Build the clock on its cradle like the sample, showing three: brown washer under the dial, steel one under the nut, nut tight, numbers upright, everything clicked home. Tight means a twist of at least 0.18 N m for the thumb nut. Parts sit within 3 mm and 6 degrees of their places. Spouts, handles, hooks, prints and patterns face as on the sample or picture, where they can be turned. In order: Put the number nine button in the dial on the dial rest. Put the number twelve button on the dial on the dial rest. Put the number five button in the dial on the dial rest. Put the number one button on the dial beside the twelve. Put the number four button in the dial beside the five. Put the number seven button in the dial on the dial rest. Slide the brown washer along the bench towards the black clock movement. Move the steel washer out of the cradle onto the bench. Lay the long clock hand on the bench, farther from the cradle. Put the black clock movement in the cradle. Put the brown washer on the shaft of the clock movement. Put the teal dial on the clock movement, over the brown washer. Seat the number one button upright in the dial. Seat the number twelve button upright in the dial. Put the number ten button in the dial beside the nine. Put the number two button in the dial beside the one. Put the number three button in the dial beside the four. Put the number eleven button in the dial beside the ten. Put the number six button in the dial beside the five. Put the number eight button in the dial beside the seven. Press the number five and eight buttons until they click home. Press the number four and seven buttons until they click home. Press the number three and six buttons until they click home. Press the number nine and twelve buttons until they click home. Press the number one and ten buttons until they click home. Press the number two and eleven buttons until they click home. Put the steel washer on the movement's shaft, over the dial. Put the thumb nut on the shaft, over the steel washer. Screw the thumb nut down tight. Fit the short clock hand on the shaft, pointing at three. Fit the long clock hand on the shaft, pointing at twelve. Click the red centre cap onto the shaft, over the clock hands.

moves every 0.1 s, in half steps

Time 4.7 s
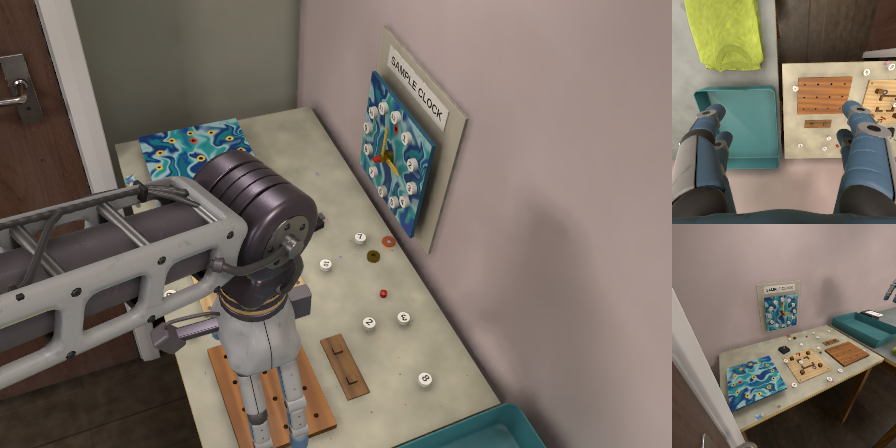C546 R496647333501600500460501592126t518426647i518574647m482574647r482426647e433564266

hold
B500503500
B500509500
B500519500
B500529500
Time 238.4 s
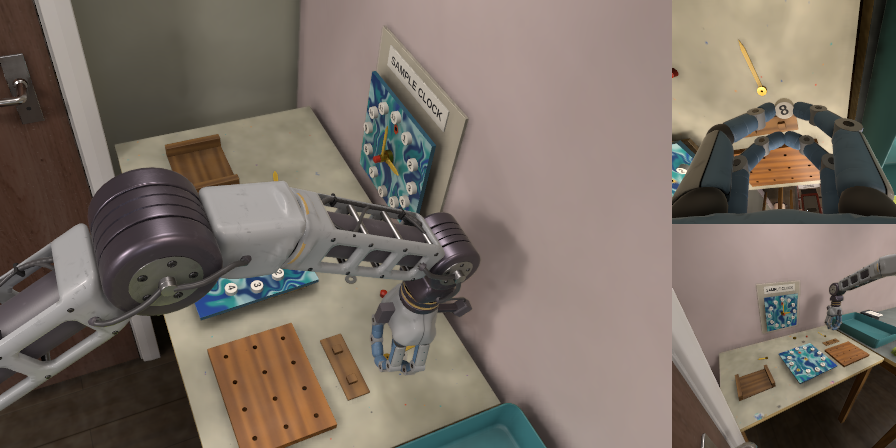C546 R543711381487599497523500403016t518485646i518517646m482506643r482494642e471611349

R387492571499506502500
R391498584499506502500
R393496585502506501500
R392496587502506501500
R392496587500506500500
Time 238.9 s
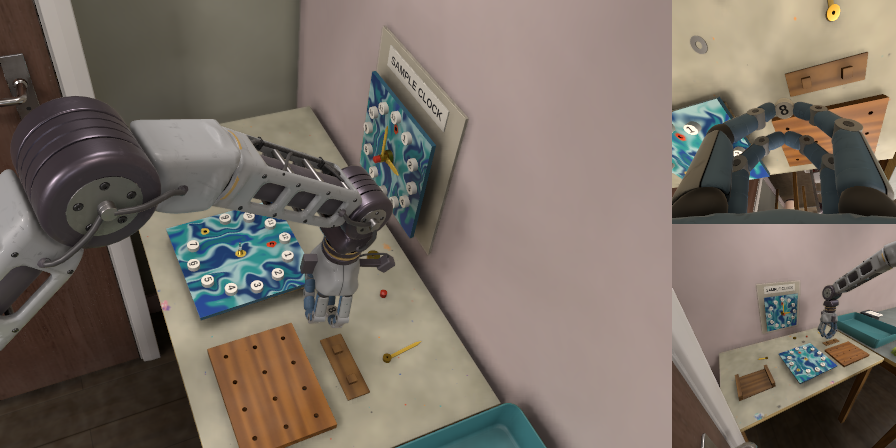C546 R512709403487599499518501402016t518485646i518517646m482506643r482494642e455598358

R392496587500506500500
R393498585
R392496587501506503500
R393498589501506503500
R394496588500506500500
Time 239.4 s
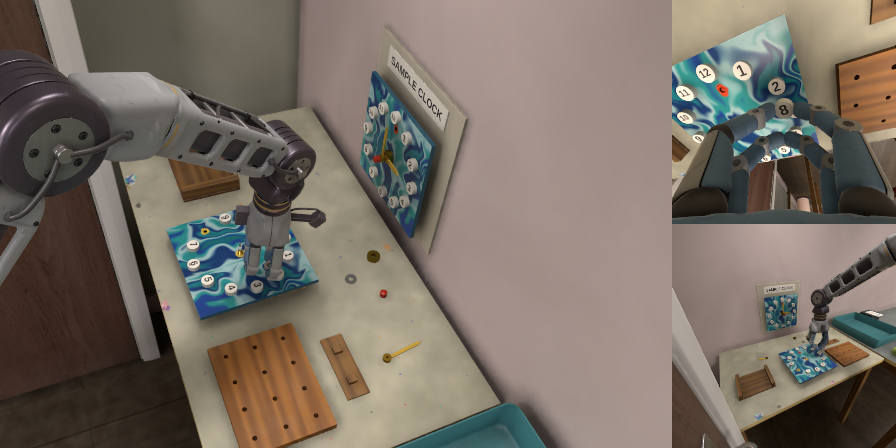C546 R486709425486599499513501401016t518485646i518517646m482506643r482494642e441594368

R392498587500504500500
R393496585502504501500
R395498584501506503500
R403500578
R417504568500504500500
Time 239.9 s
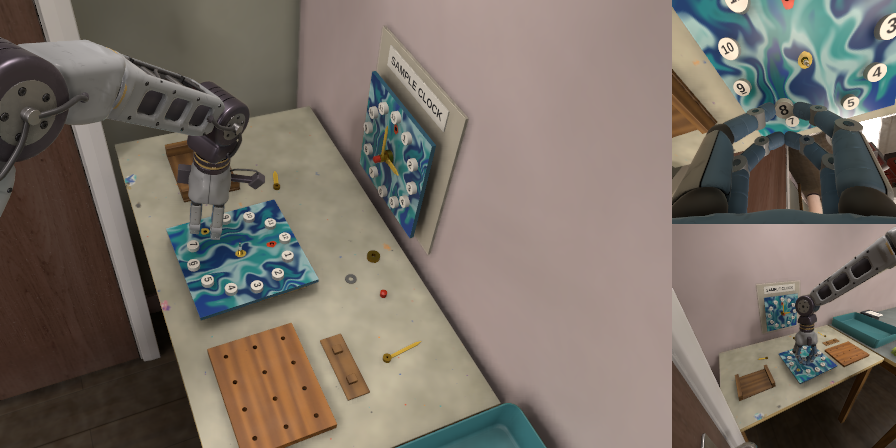C546 R462708444486599500509501400016t518485646i518517646m482506643r482494642e428593379

R445510545
R471516524
R489516507
R495506503
hold
hold
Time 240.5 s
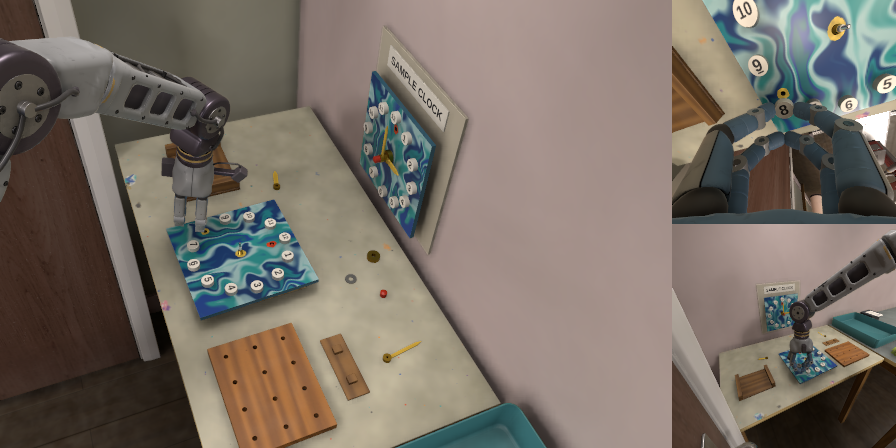C546 R454711451487599500508501400016t518485646i518517646m482506643r482494642e425595383

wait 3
R502502501500498500500
R506506502498496499500
R508508502498494499500
R506510502498494499500
R502510501
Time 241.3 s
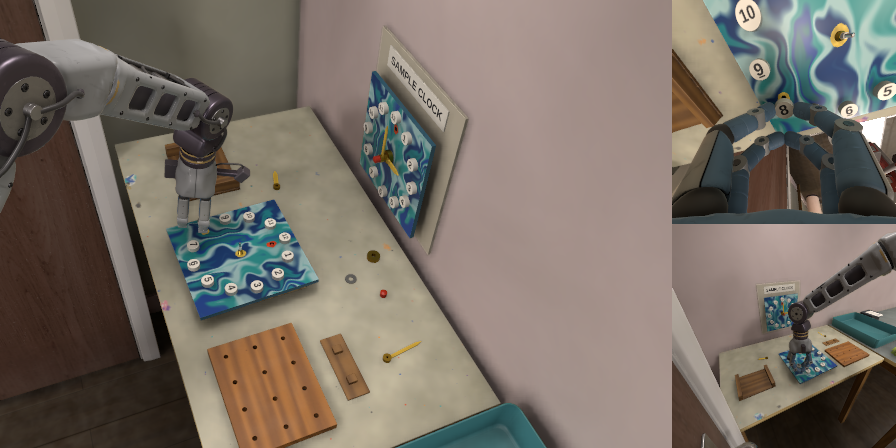C546 R455712451487599499512500401016t518485646i518517646m482506643r482494642e426597384

R500512500
R500512500
R500514500
R500514500
R500512500
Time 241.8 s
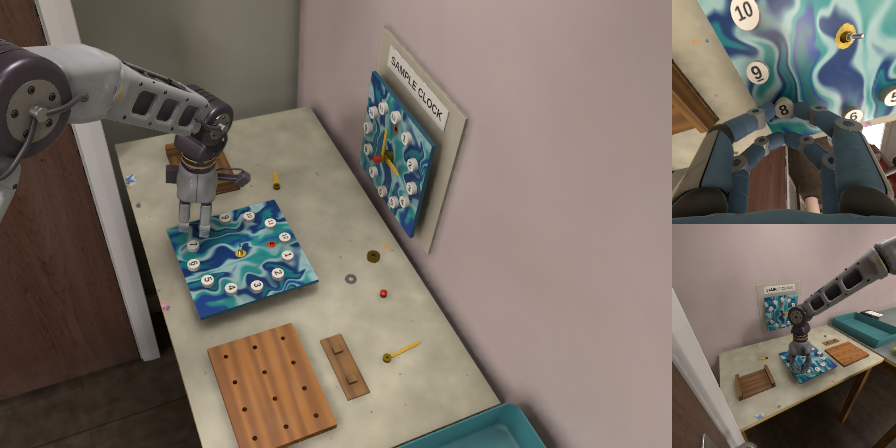C546 R455715451487599498512500401016t518485646i518517646m482506643r482494642e426598385

R500510500t500509496i500488496m500495498r500505498
R500506500t500503499i500496499m500498500r500502500
R500504500t500499500i500501500m500501500r500499500
hold
Rt500499500
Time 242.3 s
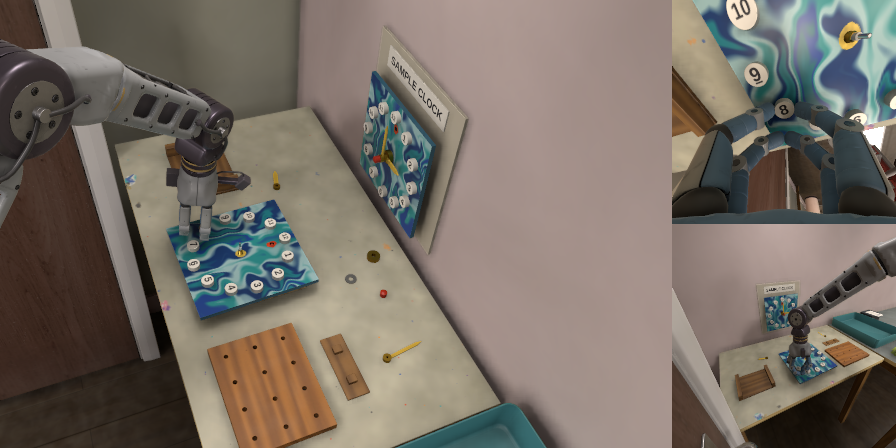C546 R455717451487599499512500401019t518483647i518519646m482507643r482493643e427599385

Rt500499500i500501500m500501500r500499500
Rt500497500i500503500m500503500r500497500
Rt500494500i500506500m500509502r500491502
Rt500496500i500505500m500511503r500489503
Ri500502500m500510503r500490503
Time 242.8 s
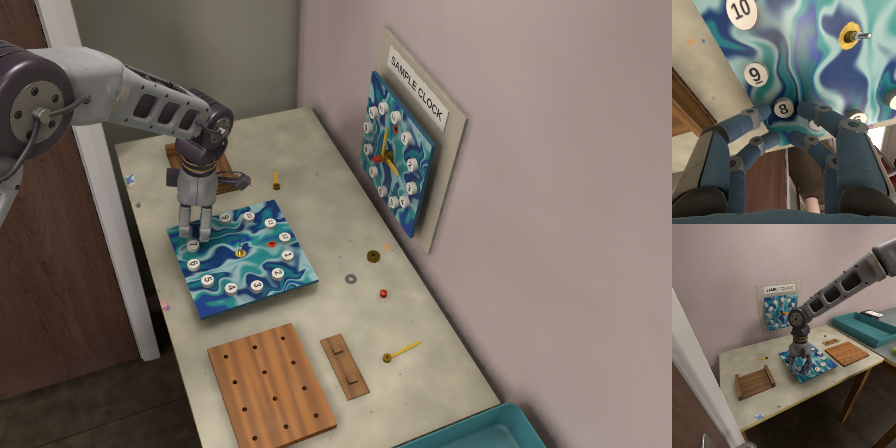C546 R455717451487599498512500401030t518478647i518524646m482514645r482485644e427599385

Rm500507502r500493502
Ri500498500
Rm500503501r500497501
Rm500502500
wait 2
R500490500t500497500i500503500m500504500r500496500
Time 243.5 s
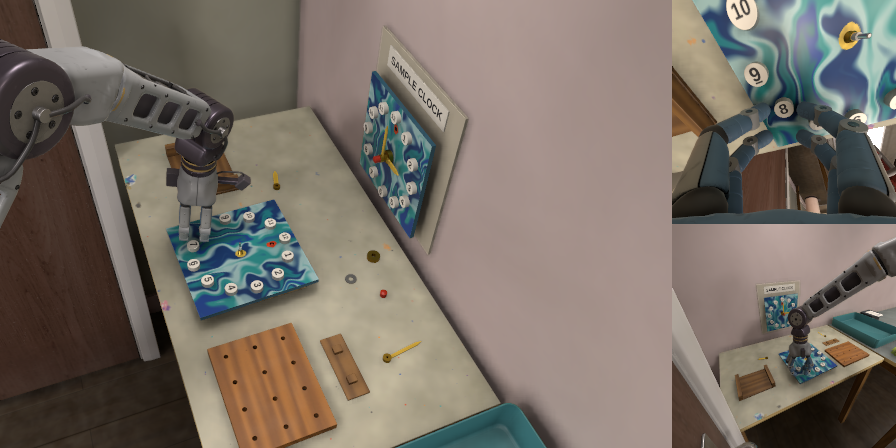C546 R455717451487599499512500401029t518478647i518522646m482522646r482478647e426599385

R501482498501498498500t500493500i500507500m500507500r500493500
R502476486502498494500t500490500i500510500m500510500r500490500
R504482474502496492500t500489500i500511500m500511500r500489500
R506486462501496492500t500489500i500512500m500512500r500488500
R508494456501496492500t500489500i500512500m500512500r500488500
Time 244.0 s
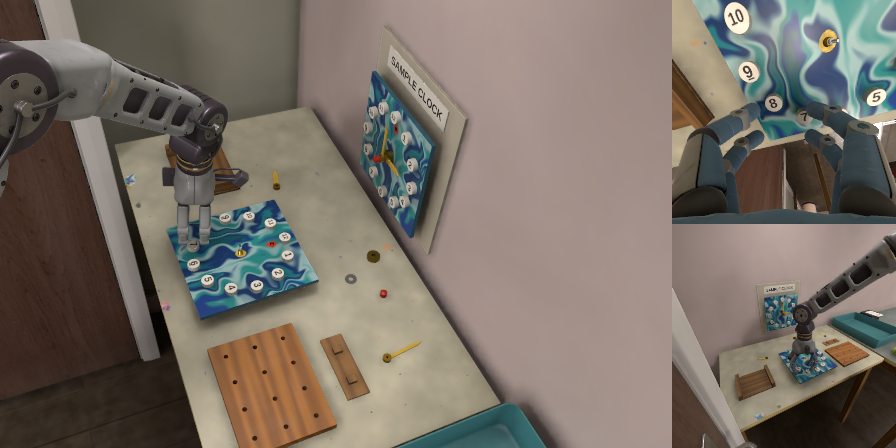C546 R456713447491600499514501401054t518464647i518535646m482535647r482465647e425594381

R508494454501496492500t500489500i500512500m500512500r500488500
R508496454502496492500t500489500i500512500m500512500r500488500
R507502460501496492500t500489500i500512500m500512500r500488500
R506506468501496492500t500489500i500512500m500512500r500488500
R502512480t500491500i500510500m500510500r500490500
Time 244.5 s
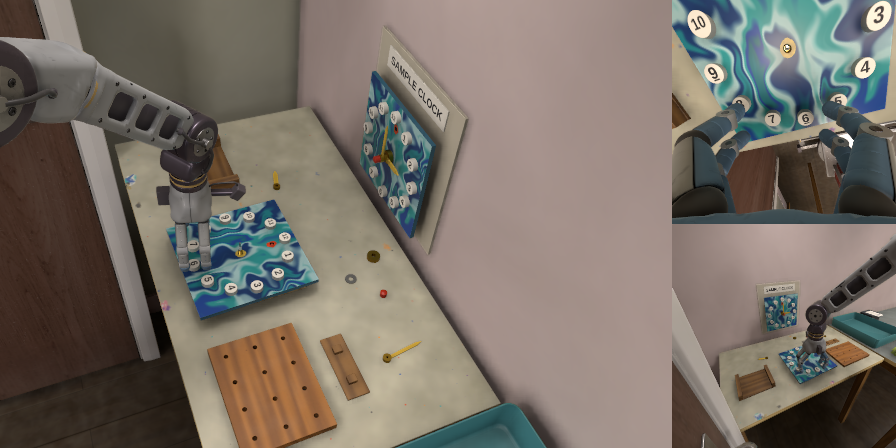C546 R458712437498600500517501402086t518449647i518551647m482551647r482449647e423588375

R502514488501498496500t500494500
R500524494r500497499
R499532496
R497534497
R497540497
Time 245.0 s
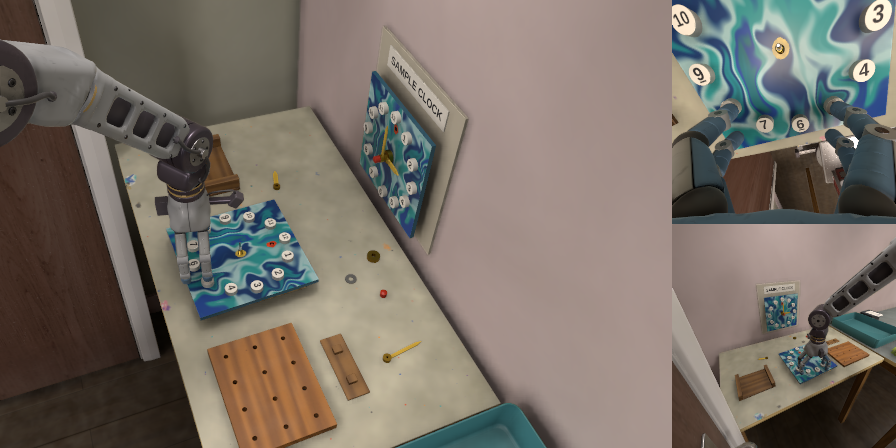C546 R458716435501600500519500402102t518441647i518560645m482559647r482441646e423588376

R496548494
R496552492i500498502
Ri500498503
R496546492i500498504
R499528496
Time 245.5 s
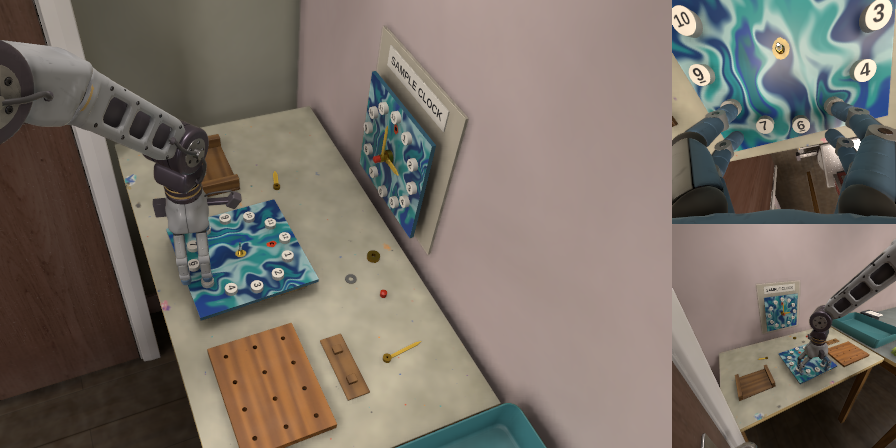C546 R458716435504600501519500402103t518441646i518560644m482559647r482441646e422588376

R501508498i500498505
R502496501
R503486499
R503484499
R500484500i500500499
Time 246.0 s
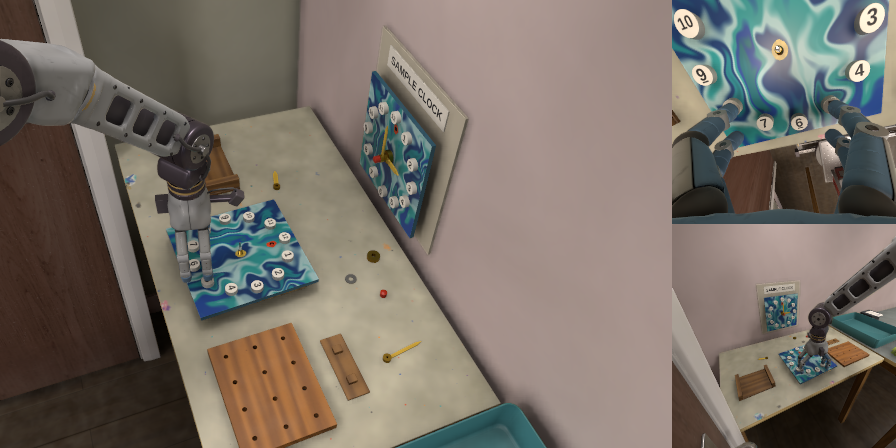C546 R459714435501600500519500402101t518441647i518558649m482559647r482441646e423588375

Ri500501498
hold
hold
hold
R504500495500494500500
R506500487500484500500
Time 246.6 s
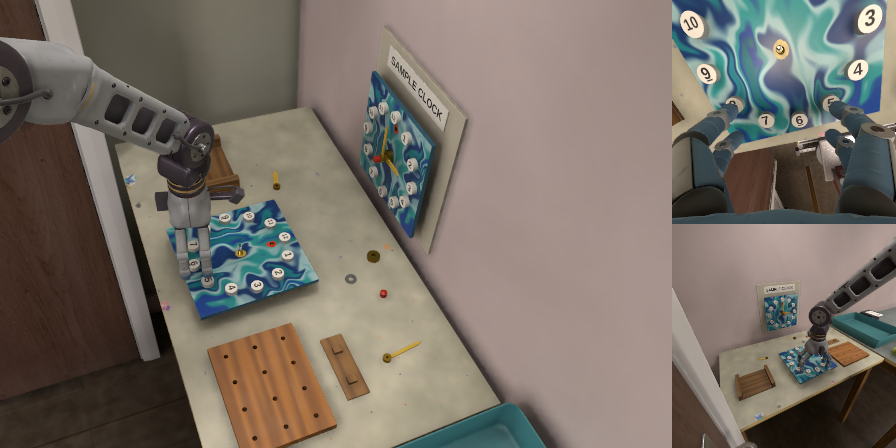C546 R459713435500600501520501402102t518441647i518559647m482559647r482441646e423587374

R511500480500468500500
R513500473500454500500
R517502468500444500500
R517502468500442500500
R512510475500456500500
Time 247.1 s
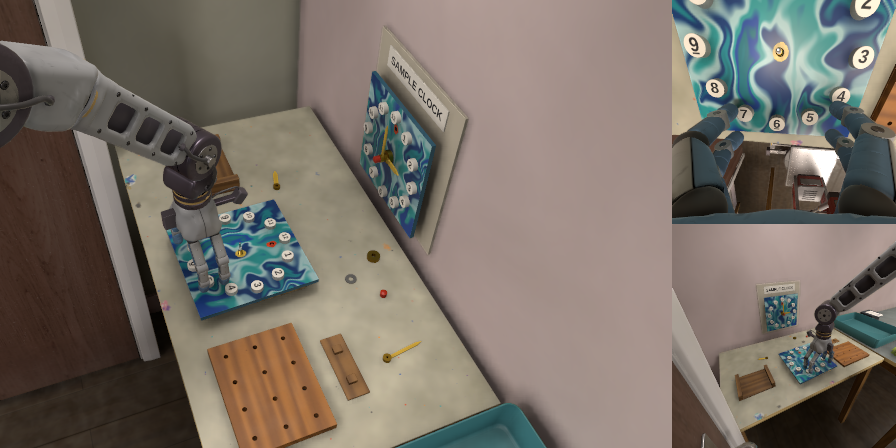C546 R462713428500600501556501417102t518441647i518559647m482559647r482441646e424585371

R510518482501474498500
R504526489500488500500
R500526494
R497532497
R497540497
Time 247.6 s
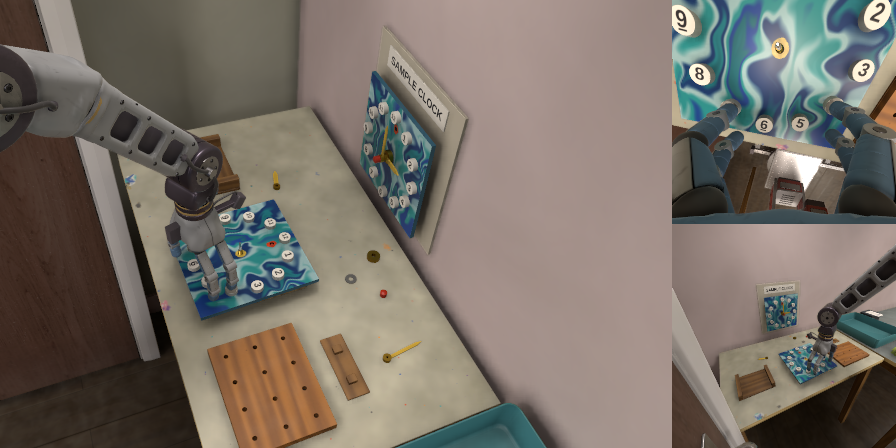C546 R463716426501600501566500425102t518441647i518559646m482559647r482441646e425586371

R496546494
R496552494
R496552494496500505500
R496548494t500501501
R499528497i500499503
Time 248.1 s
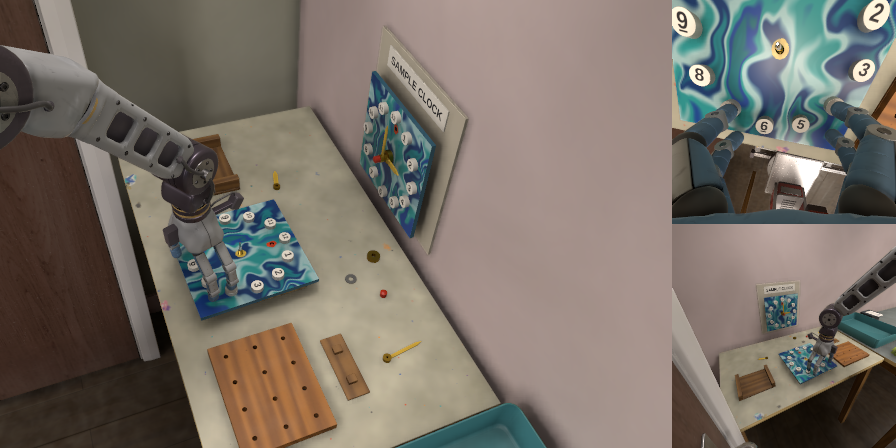C546 R463716426503600503565500424103t518440646i518560644m482559647r482441646e425585370

R501508498t500502501
R502496501i500499503
R502486501i500499503
R502482501t501500500
R500484500t500499500i500500499
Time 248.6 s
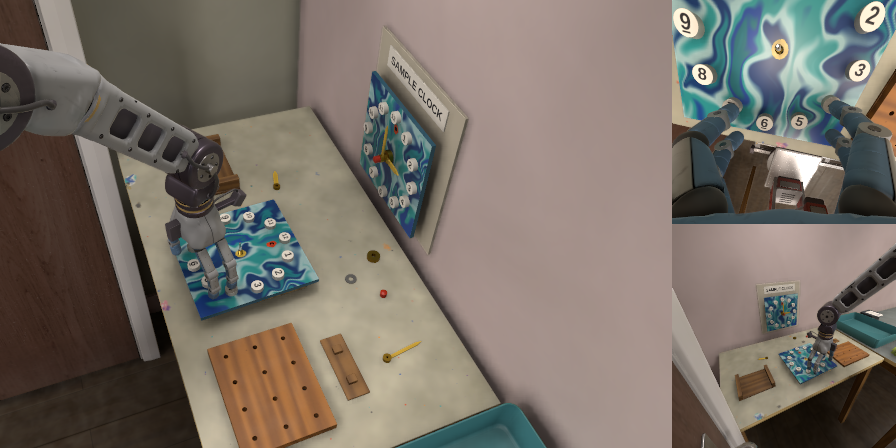C546 R463714426501600500566500424101t518442647i518559648m482559647r482441646e425585370

hold
R500498500
hold
hold
hold
R505500497500494500500
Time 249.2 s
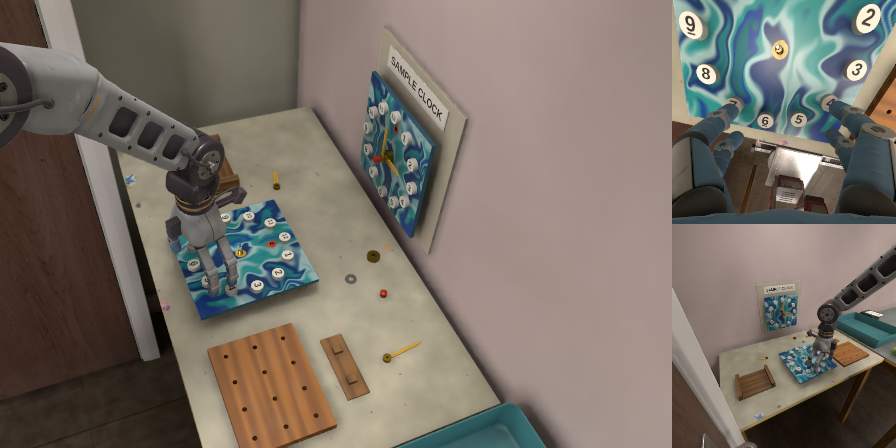C546 R463713426500600500565500424101t518441647i518559647m482559647r482441646e425585369

R511500493500484500500
R519500487500468500500
R524500485500454500500
R530500480500444500500
R531504481500442500500
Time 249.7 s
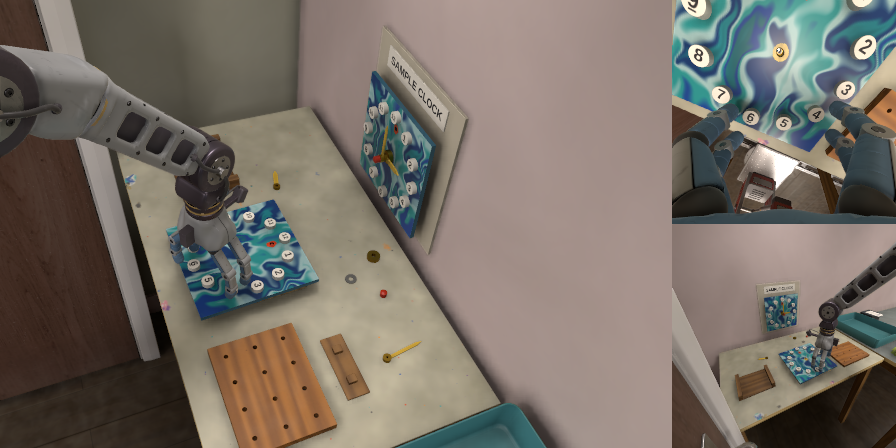C546 R468713422500600500585500447101t518441647i518559647m482559647r482441646e427585368

R526510485500456500500
R518520489501474498500
R506524494501488498500
R500526494500496500500
R497530495
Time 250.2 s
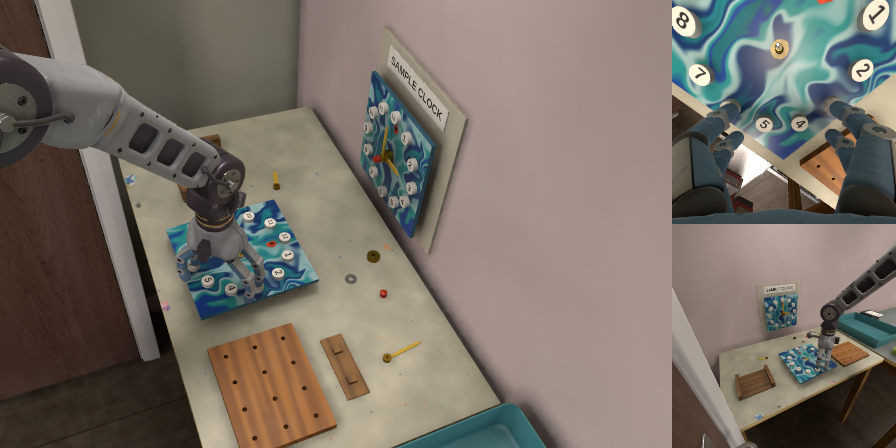C546 R472716420501600501594500467102t518441646i518559646m482559647r482441646e430586368

R496540494
R494546494
R494550494
R496552492
R496548492i500499503
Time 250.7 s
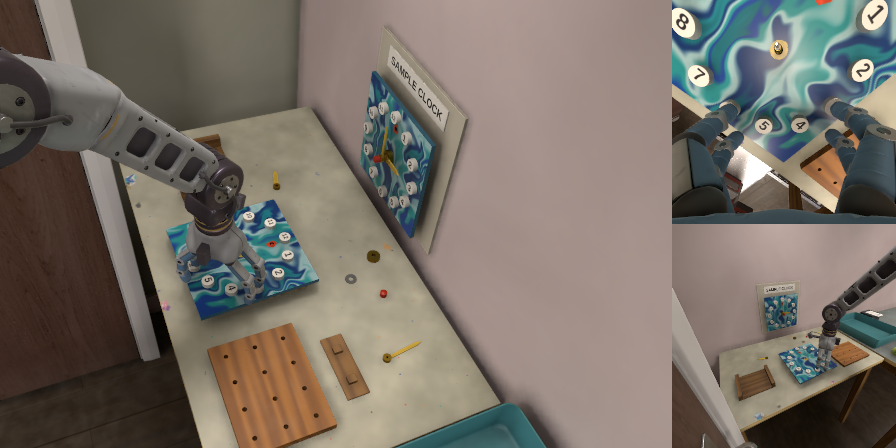C546 R472716420502600504594500467103t518440645i518559644m482559647r482441646e430586367

R497528497t501501502
R496508499
R497496501i500500503
R499486502
R500484500
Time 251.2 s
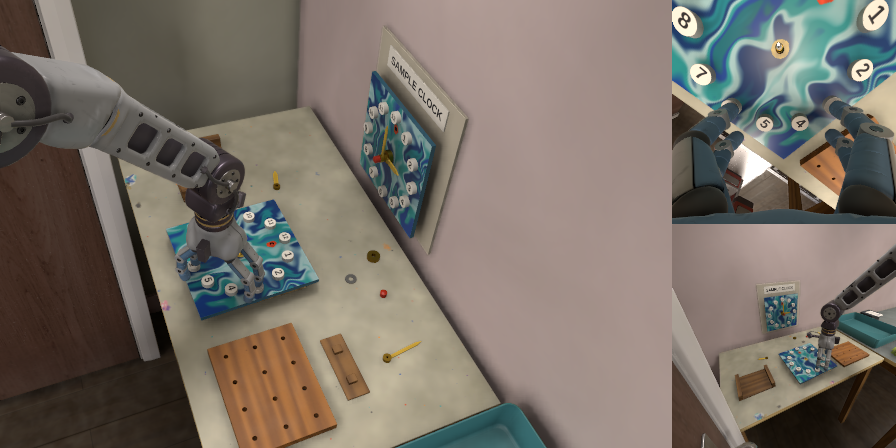C546 R472715420501600501594500467102t519441647i518559648m482559647r482441646e429586367

R500484500t499500499i500500499
hold
hold
hold
R503500509
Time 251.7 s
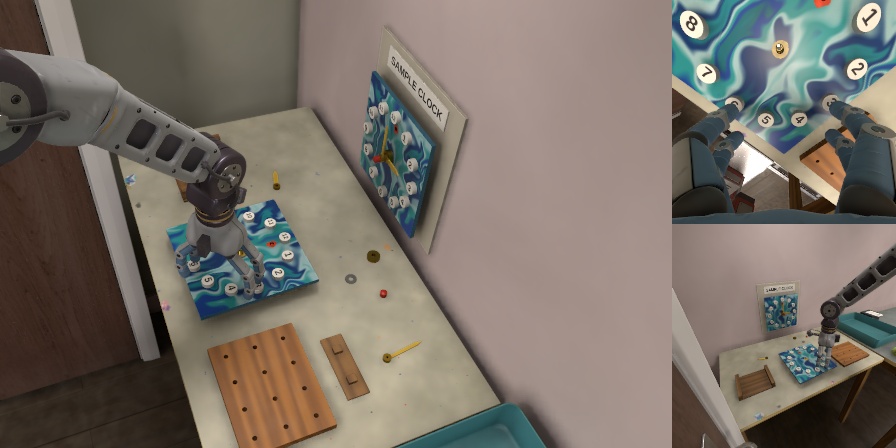C546 R472713420500600500594500467102t518441646i518559647m482559647r482441646e429585367

R508500521
R514500540
R519500557
R527500580
R531500592
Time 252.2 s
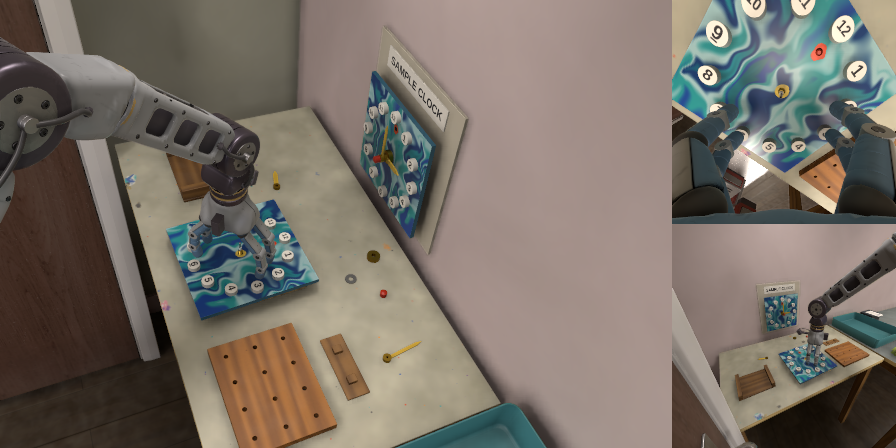C546 R476713431500600500594500467102t518441646i518559647m482559647r482441646e431591373

R531500594
R528502583
R520510561
R514520536
R504526514
